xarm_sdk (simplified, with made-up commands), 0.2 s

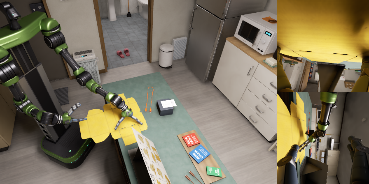R 480 -95 1005, 61 79 6, -17 6 98, 126, tips 0 -75 146, 12 74 147, -12 74 147. L 801 19 844, 38 -55 -74, 80 60 -4, 126, tips 0 104 126, 12 -102 129, -12 -103 128. Base. Camera 1250 -734 2064, -31 65 -69, 91 41 -2
right.set_servo_cartesian([480.2, -95.1, 1004.5, 86.5, 9.9, 142.0])
right.set_gripper_position(850)
right.move_thumb(0.0, -74.9, 145.6)
right.move_index(11.5, 73.7, 146.7)
right.move_middle(-11.5, 73.7, 146.7)
left.set_servo_cartesian([801.0, 19.5, 844.3, -176.9, 42.3, 129.3])
left.set_gripper_position(850)
left.move_thumb(0.0, 103.6, 126.1)
left.move_index(11.5, -102.0, 128.7)
left.move_middle(-11.5, -102.6, 128.5)
base.move(0.0, 0.0, 0.0)

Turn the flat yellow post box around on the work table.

right.set_servo_cartesian([480.6, -94.6, 1004.5, 86.5, 9.8, 142.0])
right.move_thumb(0.0, -74.8, 145.6)
right.move_index(11.5, 73.6, 146.8)
right.move_middle(-11.5, 73.6, 146.8)
left.set_servo_cartesian([770.9, 53.0, 833.3, -176.3, 41.9, 134.1])
left.move_thumb(0.0, 102.7, 126.6)
left.move_index(11.5, -100.9, 129.0)
left.move_middle(-11.5, -102.2, 128.9)
base.move(-0.1, 0.0, 0.0)
